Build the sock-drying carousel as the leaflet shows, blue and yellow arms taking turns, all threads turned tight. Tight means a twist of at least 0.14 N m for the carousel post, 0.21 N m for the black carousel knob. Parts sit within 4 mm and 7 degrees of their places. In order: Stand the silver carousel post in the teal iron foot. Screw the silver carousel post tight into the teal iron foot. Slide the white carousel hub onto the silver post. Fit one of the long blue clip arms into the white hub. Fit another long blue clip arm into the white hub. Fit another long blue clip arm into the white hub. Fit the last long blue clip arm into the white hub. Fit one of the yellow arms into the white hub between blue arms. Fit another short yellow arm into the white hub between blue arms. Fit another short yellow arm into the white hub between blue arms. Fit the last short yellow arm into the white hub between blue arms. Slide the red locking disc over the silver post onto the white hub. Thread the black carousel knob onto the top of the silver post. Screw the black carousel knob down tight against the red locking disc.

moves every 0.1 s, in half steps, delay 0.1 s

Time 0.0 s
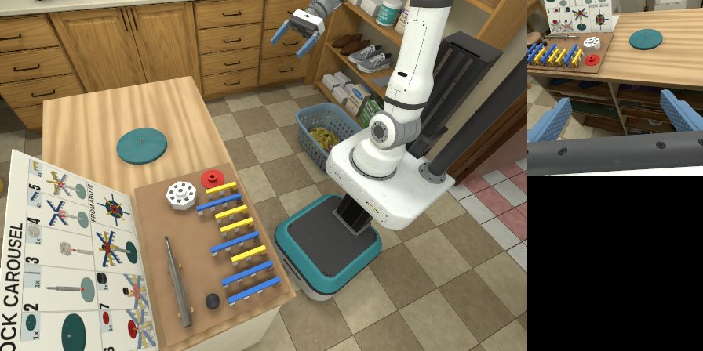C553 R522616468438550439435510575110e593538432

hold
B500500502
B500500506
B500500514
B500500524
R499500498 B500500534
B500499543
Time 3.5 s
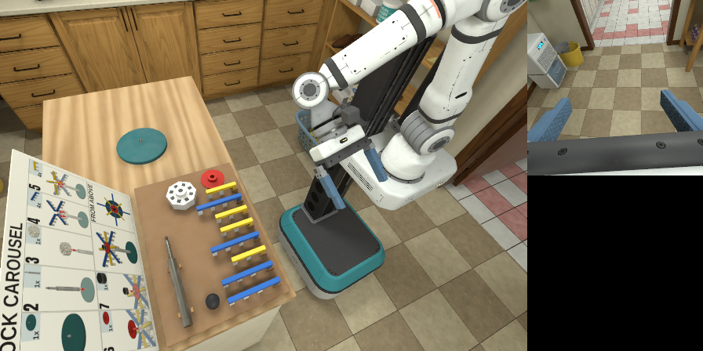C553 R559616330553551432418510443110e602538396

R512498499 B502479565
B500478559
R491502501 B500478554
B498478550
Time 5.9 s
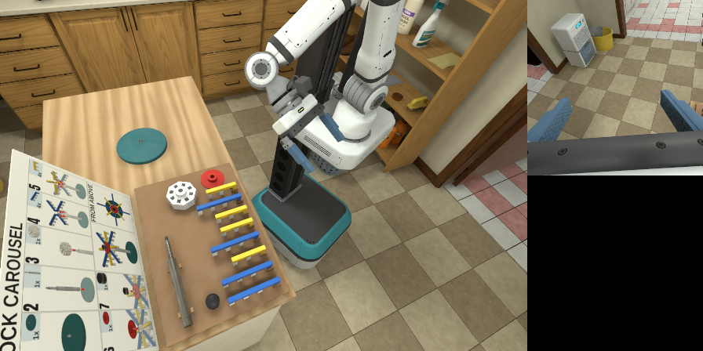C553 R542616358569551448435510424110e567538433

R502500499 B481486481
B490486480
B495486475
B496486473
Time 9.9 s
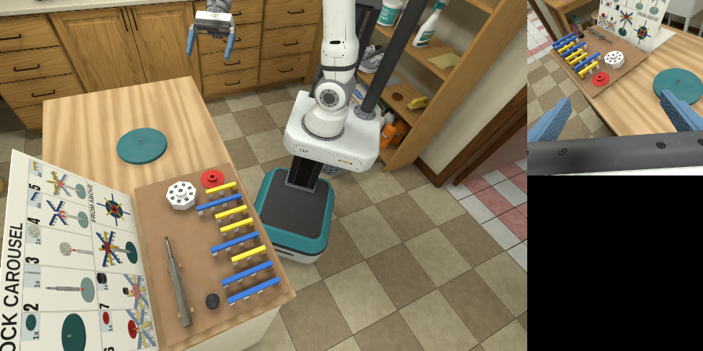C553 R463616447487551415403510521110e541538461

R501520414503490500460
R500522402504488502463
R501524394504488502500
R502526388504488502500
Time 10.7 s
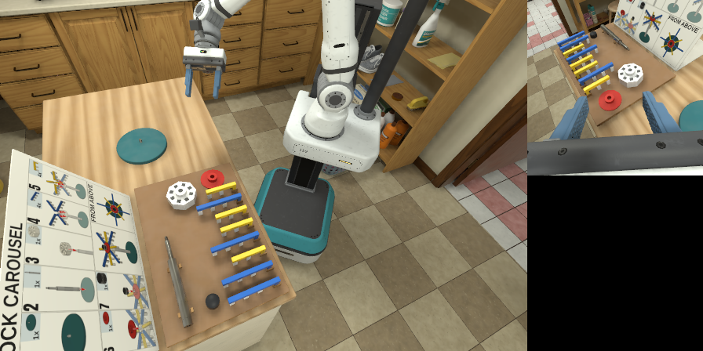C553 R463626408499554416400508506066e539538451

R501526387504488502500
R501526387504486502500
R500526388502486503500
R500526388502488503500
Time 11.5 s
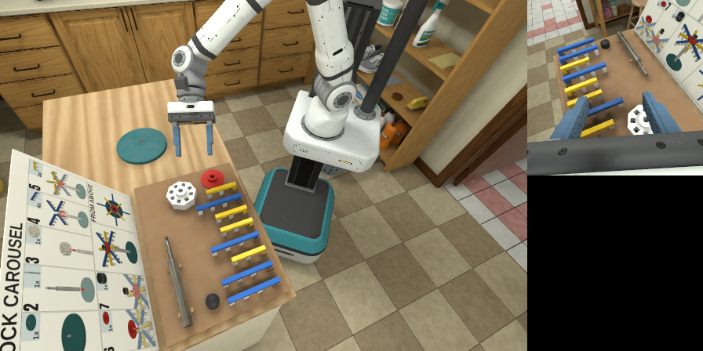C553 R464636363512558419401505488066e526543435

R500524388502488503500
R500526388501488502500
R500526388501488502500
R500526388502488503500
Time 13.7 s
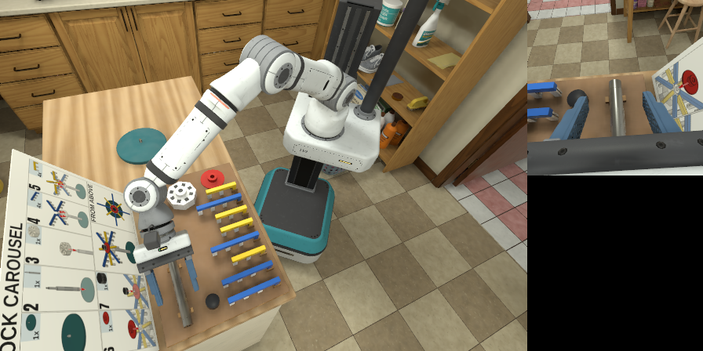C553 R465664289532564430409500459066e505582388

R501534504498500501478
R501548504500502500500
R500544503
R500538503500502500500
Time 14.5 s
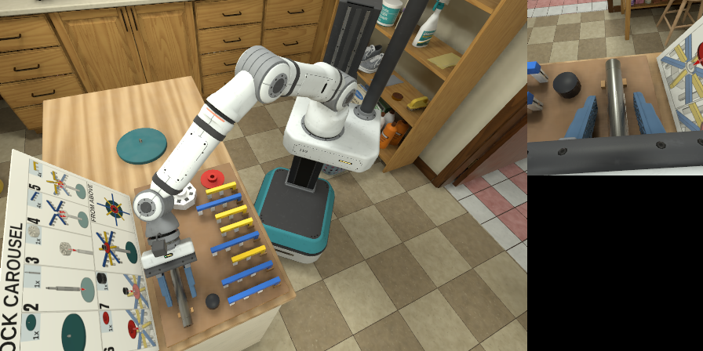C553 R465676290530564429408499460044e503587386

hold
R500502500502500499460
R500500500500500500460
R500500500500500500460
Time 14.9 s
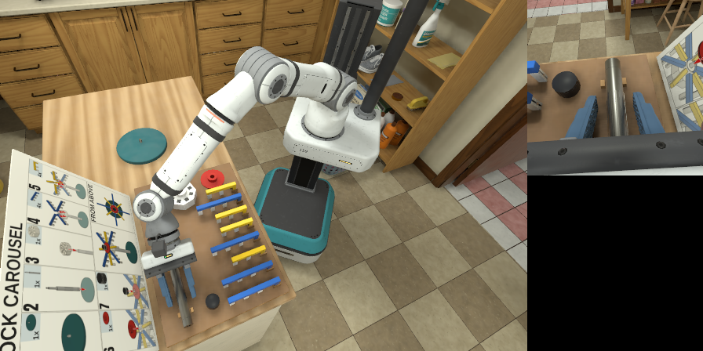C553 R465677290531564430408500460038e503588386

R501500502501500502466
hold
hold
hold
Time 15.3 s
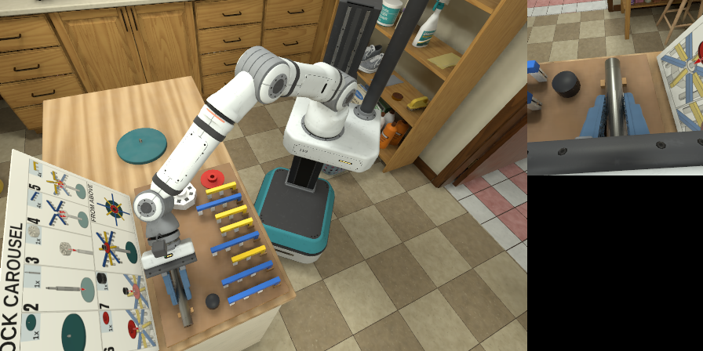C553 R465677290530564430408499460021e503587386

R500474500
R500446500
R500418503500492510500
R500412507501484519500
R494416519502476528500
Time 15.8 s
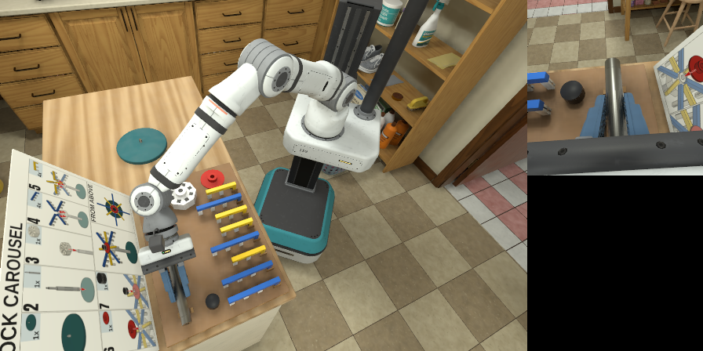C553 R465668290530565430409498459021e505583387

R490426534503474529500
R481442557505474531500
R477458572505474531500
R473474580505472531500
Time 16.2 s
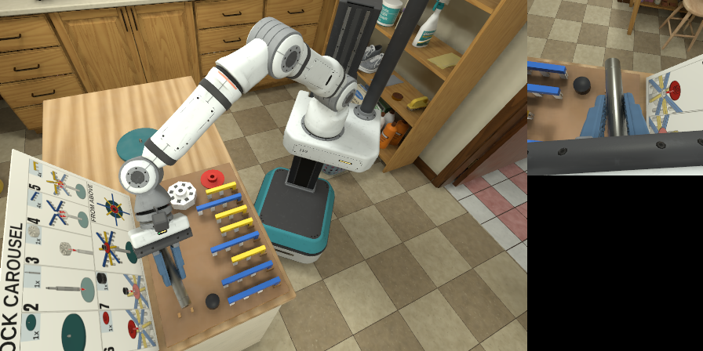C553 R463653297528572436419482444021e508574393

R471482581503472529500
R472484583503472529500
R472482583505474531500
R472482583503474532500
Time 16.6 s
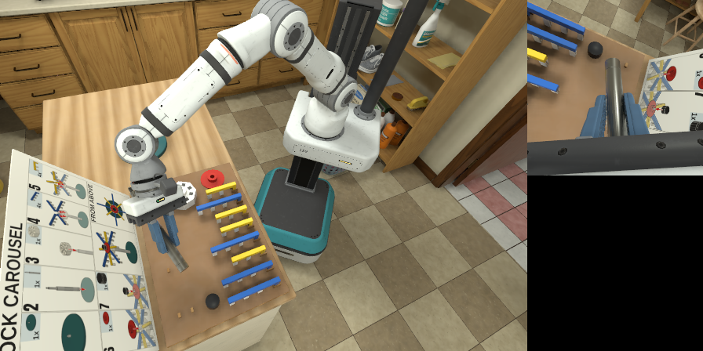C553 R457649313524579443437468430021e510566401

R472484583505474531500
R472486583505472531500
R470486582505472531500
R470486582505474531500
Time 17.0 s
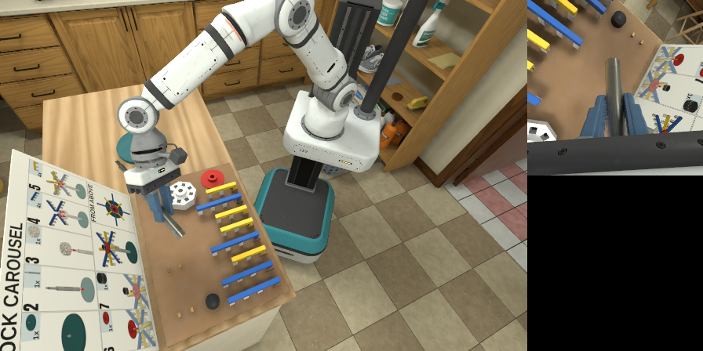C553 R452646329516584449459458419021e512559409

R468488583505474531500
R468490583503474532500
R467492582502472530500
R467494582505474531500
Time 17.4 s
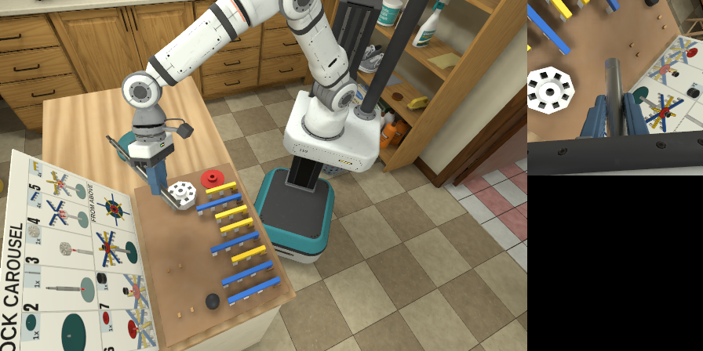C553 R445644346506588452485454413021e515554417

R466496580505474531500
R466498580505474531500
R464500581505472531500
R462502582505474531500
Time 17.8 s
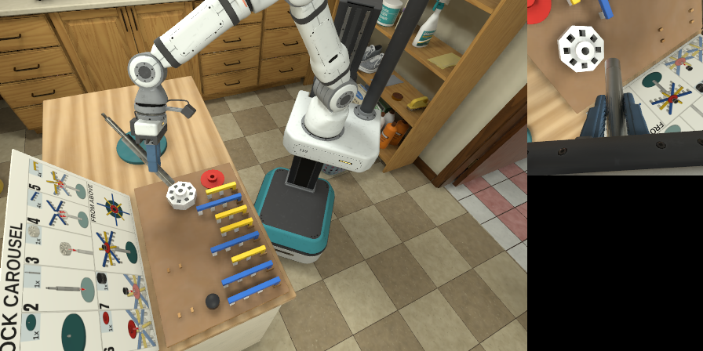C553 R439643362496589455511455411021e517550424

R463504580505474531500
R463506580505474531500
R462508578503472532500
R462510578502472530500
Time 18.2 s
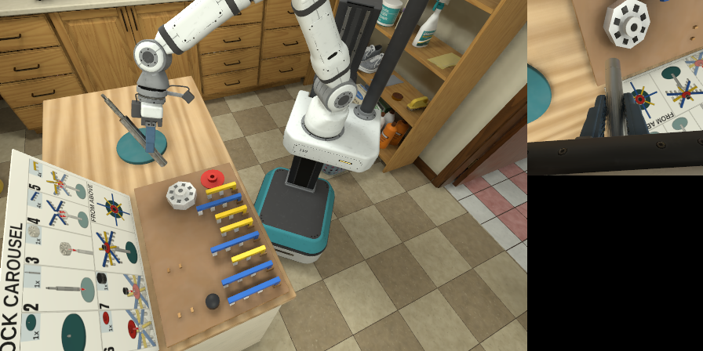C553 R431644378486588455536463415021e517548431

R461510576503474529500
R461512576505474531500
R462512575503474532500
R463512577503472532500
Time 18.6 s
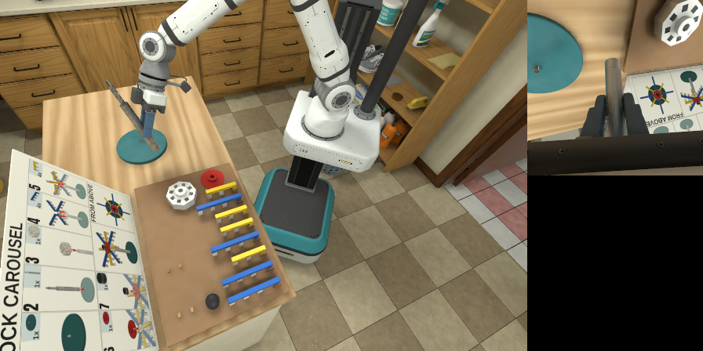C553 R423646393476585453558474423021e516548437

R462512575505472531500
R464518571505474531500
R468524566503476529500
R476526553502482523500
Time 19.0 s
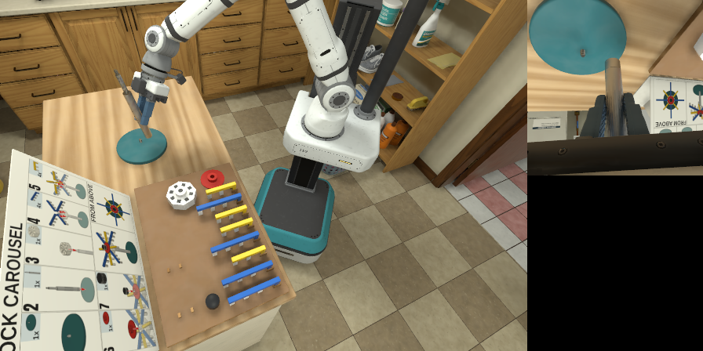C553 R416649408467580450575490435021e512550443

R484522540502488513500
R492514523502494506500
R495506511
hold
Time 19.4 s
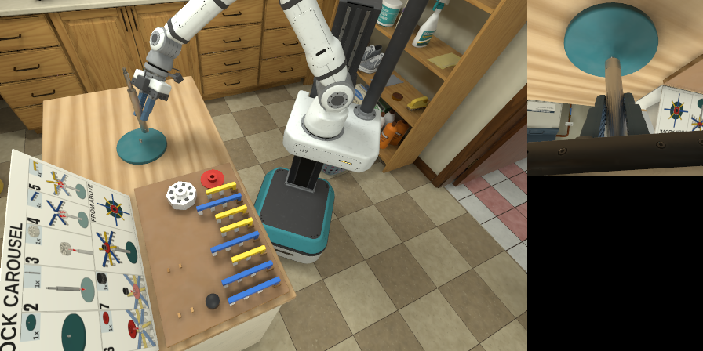C553 R412654417463577448582499442021e508553447

hold
hold
hold
R490504482
R481510467498498501500
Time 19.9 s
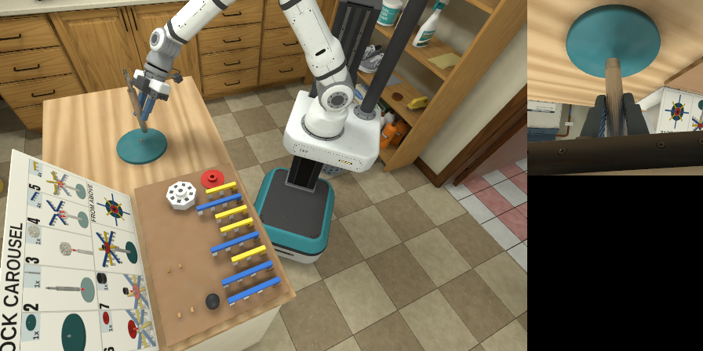C553 R412654417463577448582500442021e508553448

R480518465
R486518480498500501500
R494516492
R498514497
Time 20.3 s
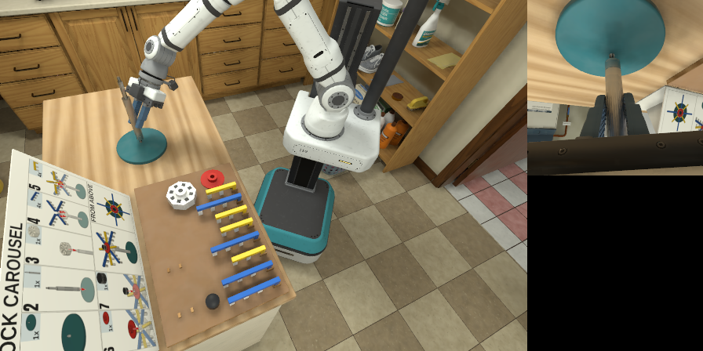C553 R409658411463576447582500443021e504556445

hold
hold
R501498502
hold
hold
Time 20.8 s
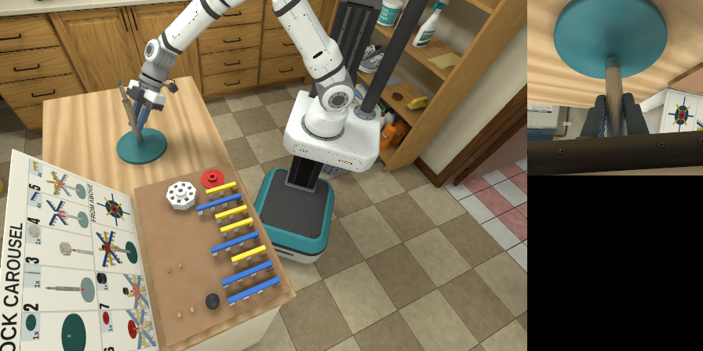C553 R408660411463576447582500443021e503557445

R500504500
R500510500
R500510500
hold
hold
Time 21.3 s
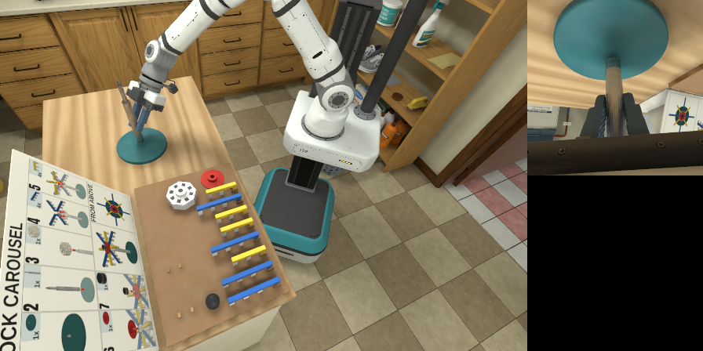C553 R408660411463576447582500443021e502557445

R500506500500500500525
hold
hold
hold
hold
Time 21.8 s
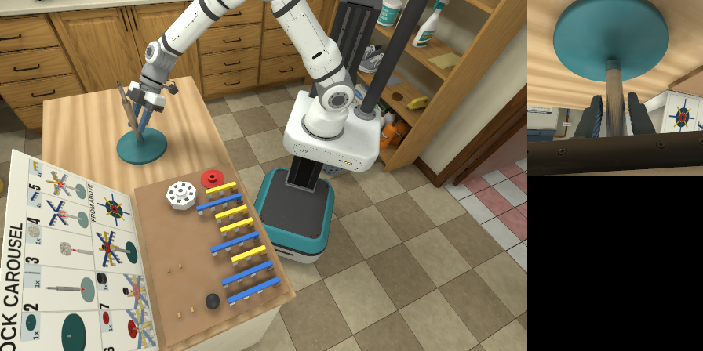C553 R408661411463576447582500443035e502557445

hold
hold
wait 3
R501474502
R504446502502500499500
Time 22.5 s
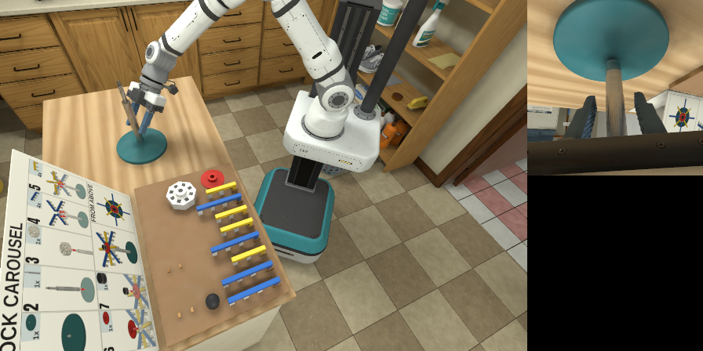C553 R408661411463576447582500443046e502557445

R505426504507496500500
R505430504513492498500
R502448503522486497500
R501464504531482495500
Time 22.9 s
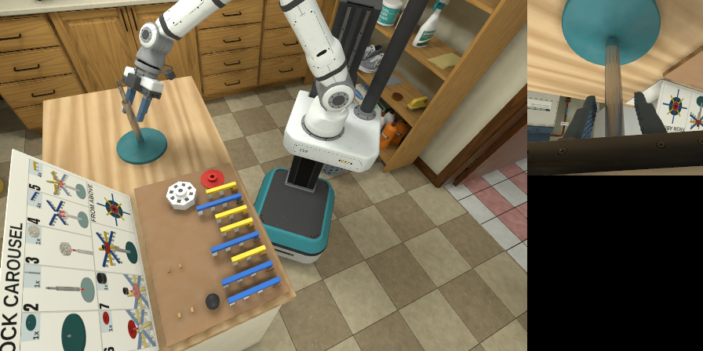C553 R409648412466579450584502446046e508553445

R501476504534478493500
R502476503534476493500
R502476503533474491500
R501474502530474491500
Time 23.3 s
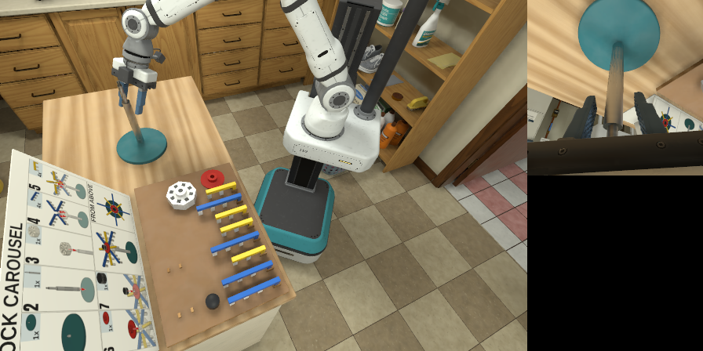C553 R409642412476590465592510461046e509552442

R500476500531474488500
R497476500531474488500
R499474498531474488500
R499476498528474488500
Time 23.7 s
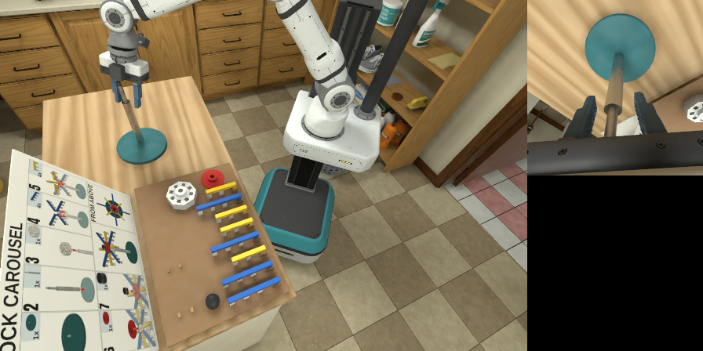C553 R409637412488598482598508480046e506555438

R499484498527474486500
R499492498526476484500
R499498498516484489500
R498498497
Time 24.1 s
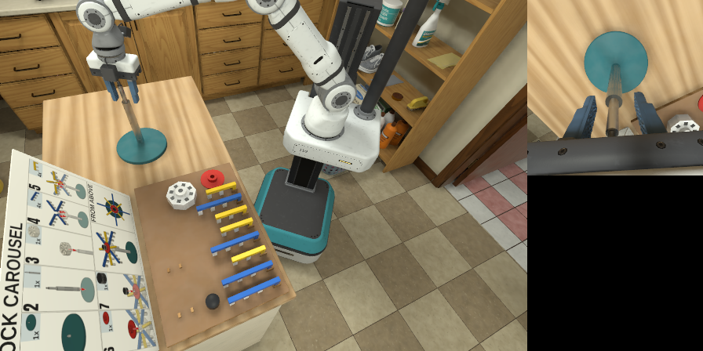C553 R409634412499600499600501498046e500560433

hold
hold
hold
hold
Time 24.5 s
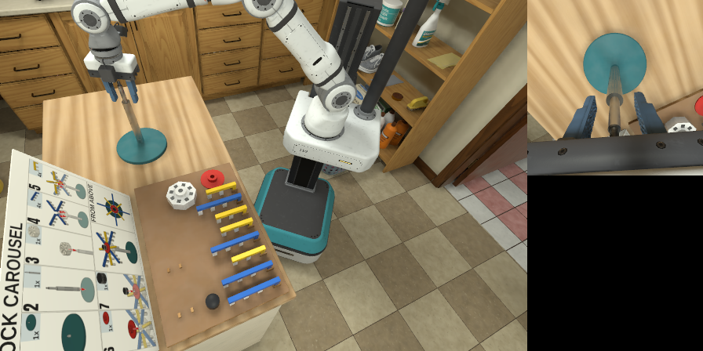C553 R409634412500600499600500500046e498562432

hold
R500508500
R499516498
R499520498
R499518498
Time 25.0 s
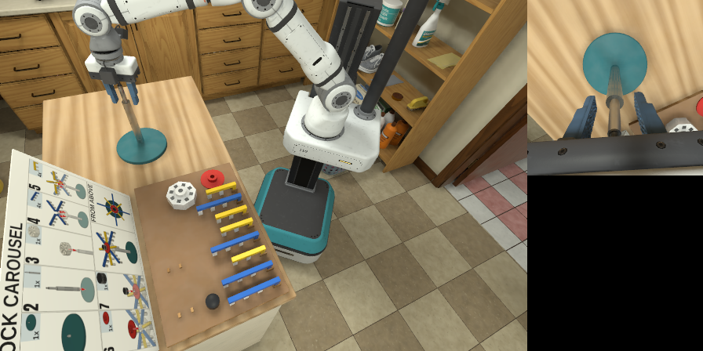C553 R409636412500600499600500500046e498562432

R500512500
hold
hold
R502500499500500500460
R500500500500500500460
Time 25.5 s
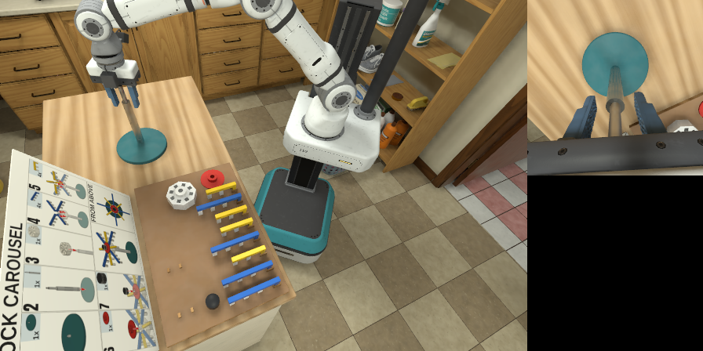C553 R408638412500600499600500500046e498563432

R500500500500498500460
R500500500500500500460
R500500500500500500500
hold
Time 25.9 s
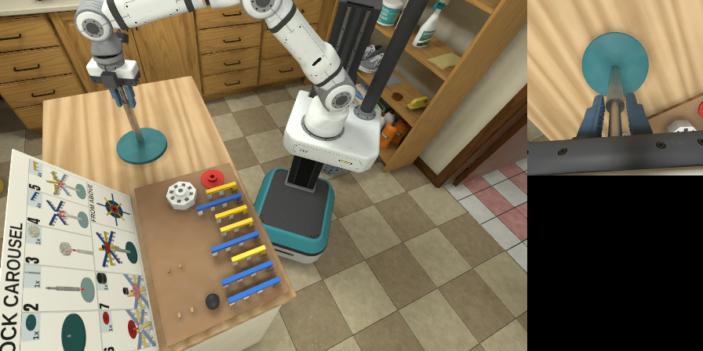C553 R408638411500600499600500500022e498563432

R500498500500506500500
R500498500500542500500
R500498500500584500500
R500498500500608500500
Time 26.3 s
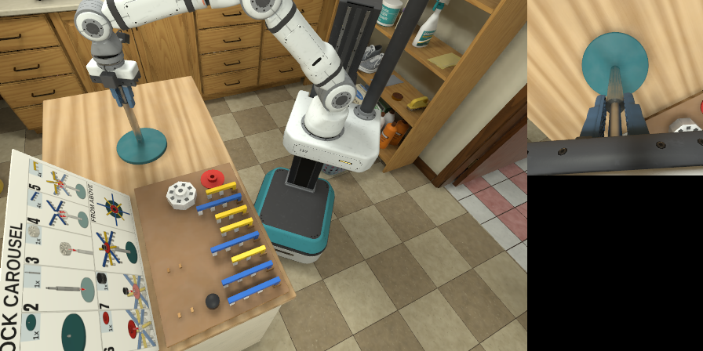C553 R408638411500600499600500490021e498563432

R500498500500612500500
R500498500500612500500
R500498500500612500500
R500500500500612500500
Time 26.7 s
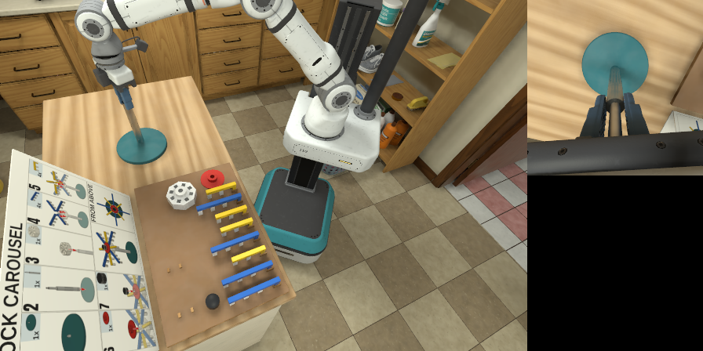C553 R408638411500600500566500425021e498563432

R500500500500612500500
R500500500500614500500
R500500500500614500500
R500498500500614500500
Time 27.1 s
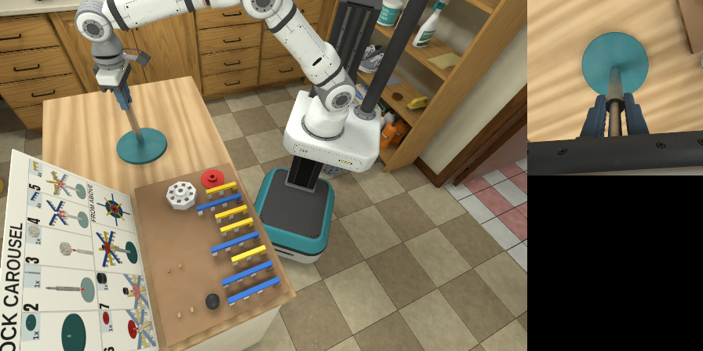C553 R408638411500600500495500400021e498563432

R500498500500612500500
R500498500500612500500
R500498500498612501500
R500498500498612501500
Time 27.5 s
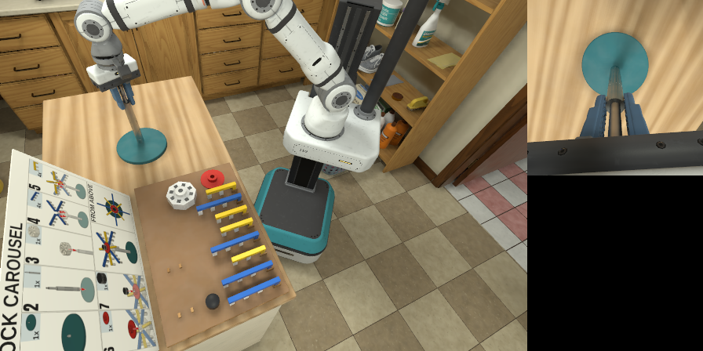C553 R408638411500600500426500432021e498563432

R500500500498614501500
R500500500500614500500
R500500500500612500500
R500498500500612500500
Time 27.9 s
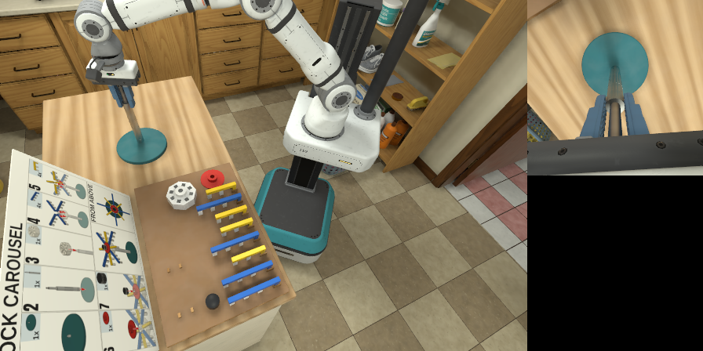C553 R408638411500600500400500504021e498563432

R500498500498612501500
R500498500500614500500
R500498500500606500500
R500498500500570500500
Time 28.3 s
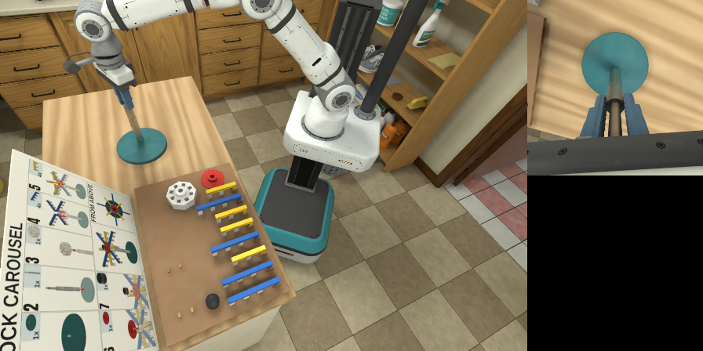C553 R408638411501600500431500572021e497563432

hold
R500498500500506500500
hold
hold
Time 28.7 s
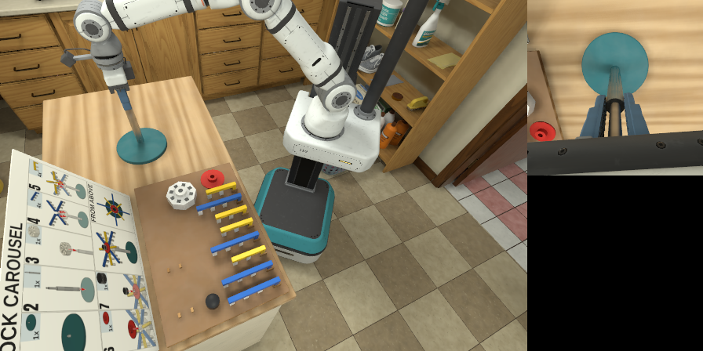C553 R408638411501600500457500590021e497563432

R500498500500500500511
hold
hold
hold
hold
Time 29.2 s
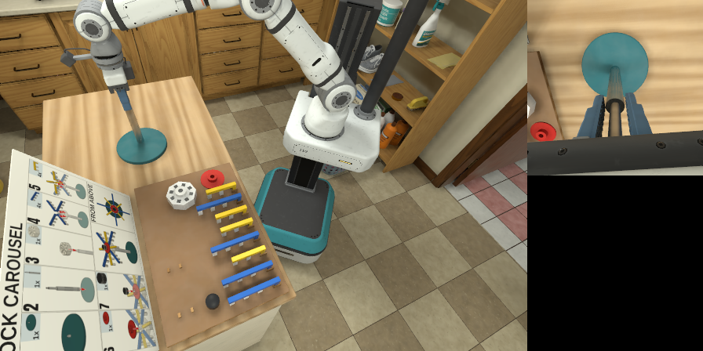C553 R408638411501600500457500590030e497563432

hold
R501500502500474500500
R501500502500430500500
R500500500500394500500
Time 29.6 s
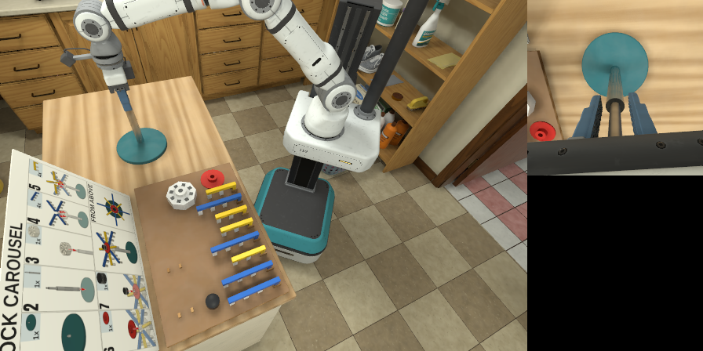C553 R408638411501600500452500588032e497563432

R500500500500380500500
R500500500500378500500
R500500500500378500500
R500500500500380500500
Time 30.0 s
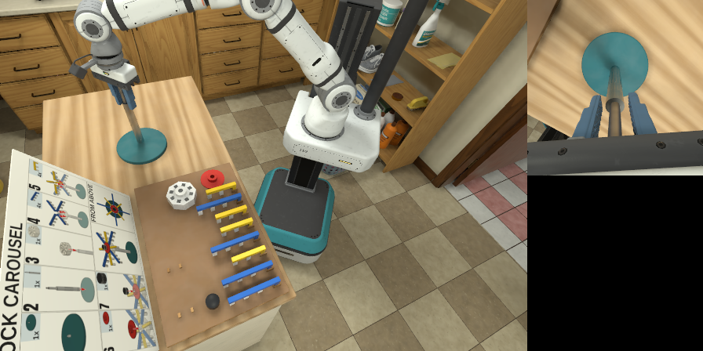C553 R408638412500600500405500530032e498563432

R500500500500380500500
R500500500500378500500
R500500500500378500500
R500500500500378500500
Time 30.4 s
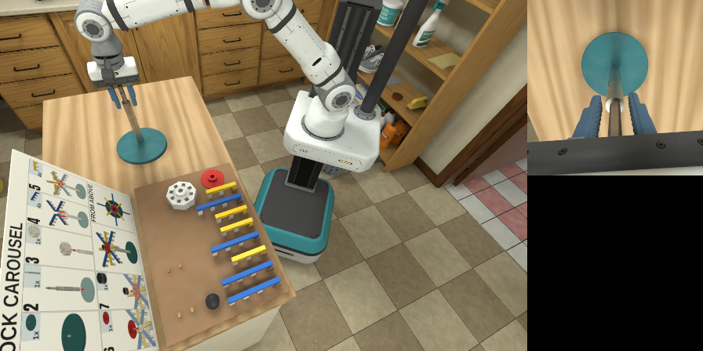C553 R408638412500600500414500450032e498563432

R500500500500378500500
R500500500500378500500
R502500499500380500500
R502500499500380500500
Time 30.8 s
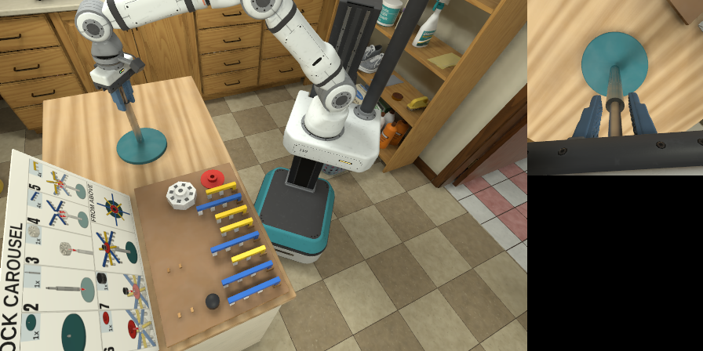C553 R408638411500600500480500402032e498563432

R501498502500378500500
R500498500500378500500
R500500500500378500500
R500500500501378502500
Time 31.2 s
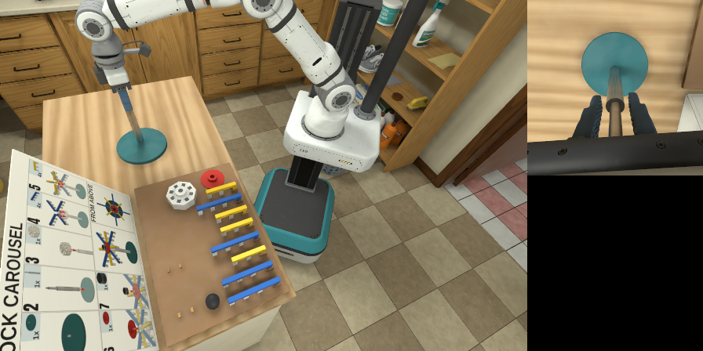C553 R408638412500600499559499419032e498563432

R500500500501378502500
R500500500501378502500
R500500500502378499500
R500500500502380499500
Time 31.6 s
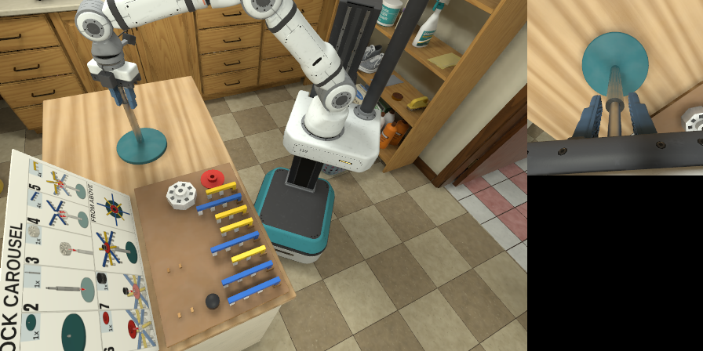C553 R408638411500600499599500490032e498563432

R500500500500380500500
R500500500500378500500
R501498502500378500500
R500500500500378500500
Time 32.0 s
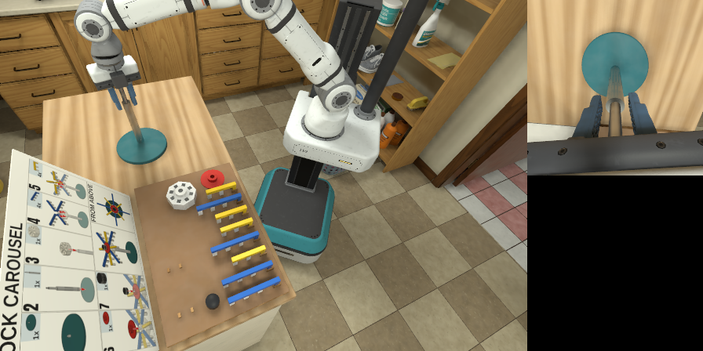C553 R409638411501600500575500567032e498563432

R500500500500378500500
R500500500500404500500
R500498500500448500500
hold
